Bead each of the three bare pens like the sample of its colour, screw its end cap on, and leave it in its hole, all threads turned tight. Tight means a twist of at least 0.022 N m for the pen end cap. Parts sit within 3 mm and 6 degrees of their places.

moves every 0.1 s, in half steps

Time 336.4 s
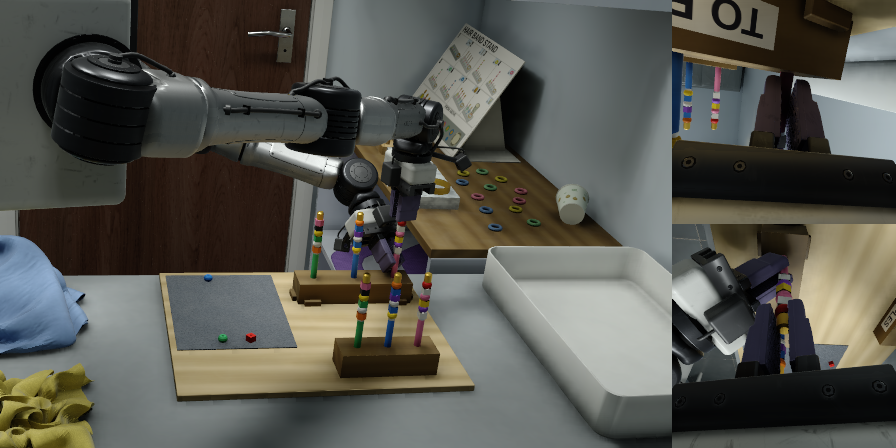C523 R548662650500600500536500407011e506599582 L547686651544559432584500555010e449636678

R500500500502616500500
R500500500502618500500
R500500500500618500500
R500500502500618500500e495494505
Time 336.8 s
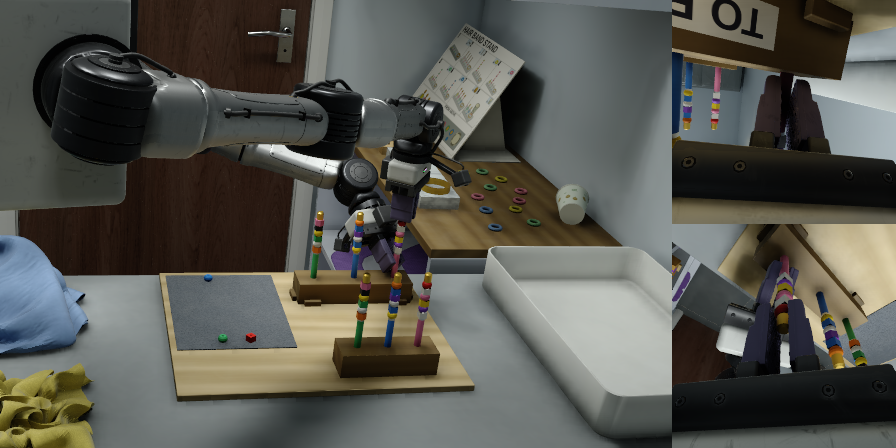C523 R548662650500600500462500408011e506599582 L547686651544559432584500555010e449636678

R500500502500616500500
R500500500500618500500
R500500500502618500500
R500500500502618500500
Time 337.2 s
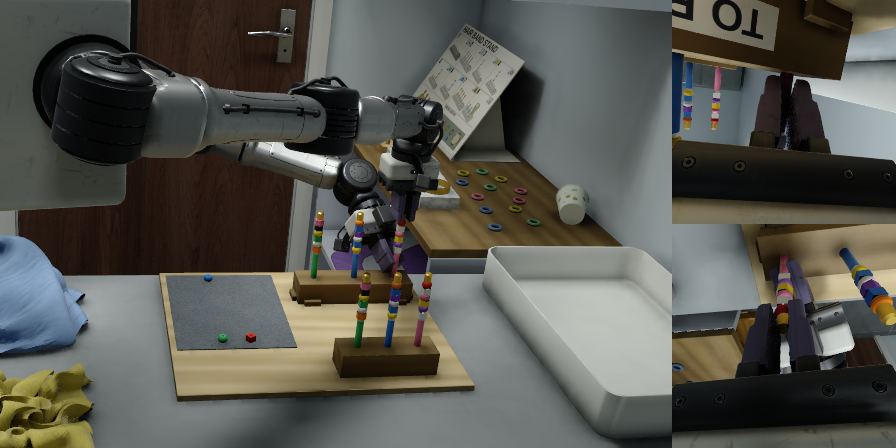C523 R547662650500600500405500470011e506599582 L547686651544559432584500555010e448636678

R500500500500618500500
R500500500500618500500
R500500500500616500500
R502500500500618500500e498494500
